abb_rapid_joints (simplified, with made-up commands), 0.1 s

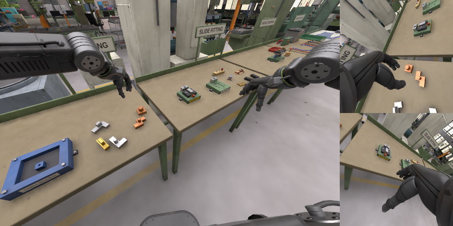R joints 10 108 4 122 91 -62 37, 441 -359 239, 0 0 -100, 100 0 0, 81, tips 13 -10 103, 18 89 104, 3 90 105, -11 90 102, -24 88 86. L joints 130 39 -120 103 92 -54 48, 555 123 240, -1 0 -100, -96 28 1, 37, tips 13 -14 105, 20 -63 106, 5 -65 105, -8 -34 56, -18 -33 50. Torso joints 683. Base. Camera 134 -11 507, 71 -9 -70, -12 -99 0
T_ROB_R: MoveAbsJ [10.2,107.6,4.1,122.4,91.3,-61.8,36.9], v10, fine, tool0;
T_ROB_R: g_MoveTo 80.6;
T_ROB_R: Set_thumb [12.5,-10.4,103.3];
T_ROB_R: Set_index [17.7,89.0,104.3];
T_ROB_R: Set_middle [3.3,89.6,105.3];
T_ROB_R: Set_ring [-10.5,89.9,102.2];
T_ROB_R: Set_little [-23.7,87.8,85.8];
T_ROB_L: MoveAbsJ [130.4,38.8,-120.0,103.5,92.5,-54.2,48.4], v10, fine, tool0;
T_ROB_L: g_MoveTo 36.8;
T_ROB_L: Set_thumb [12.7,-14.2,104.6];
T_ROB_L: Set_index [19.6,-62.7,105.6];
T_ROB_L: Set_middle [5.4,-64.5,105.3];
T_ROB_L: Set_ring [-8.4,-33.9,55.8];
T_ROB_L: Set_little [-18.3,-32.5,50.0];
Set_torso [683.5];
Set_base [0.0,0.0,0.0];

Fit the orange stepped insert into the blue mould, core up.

T_ROB_R: MoveAbsJ [10.2,107.7,4.2,122.4,91.5,-61.9,36.9], v10, fine, tool0;
T_ROB_L: MoveAbsJ [121.6,40.1,-121.0,102.5,90.1,-44.2,36.1], v400, fine, tool0;
T_ROB_L: g_MoveTo 32.8;
T_ROB_L: Set_thumb [12.8,-16.8,104.6];
T_ROB_L: Set_index [19.6,-60.9,105.6];
T_ROB_L: Set_middle [5.4,-61.0,105.3];
T_ROB_L: Set_ring [-8.5,-34.0,56.2];
T_ROB_L: Set_little [-18.2,-32.2,50.3];
Set_base [-0.1,-0.1,0.0];
